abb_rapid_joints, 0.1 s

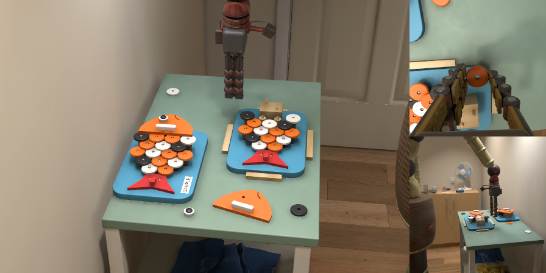R joints -19 21 36 87 -11 34 -1, 597 162 880, 7 -9 -99, 49 -86 11, 34. Torso joints 244. Base. Camera -243 1334 1669, 52 -65 -55, -79 -62 -2
MoveAbsJ [-19.1,20.9,35.9,87.1,-11.4,34.0,-1.1], vmax, fine, tool0;
g_MoveTo 33.8;
Set_torso [244.0];
Set_base [0.0,0.0,0.0];

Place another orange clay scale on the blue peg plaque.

MoveAbsJ [-22.4,15.5,38.4,93.1,-13.8,31.6,4.6], vmax, fine, tool0;
g_MoveTo 29.0;
Set_base [0.1,0.0,0.0];
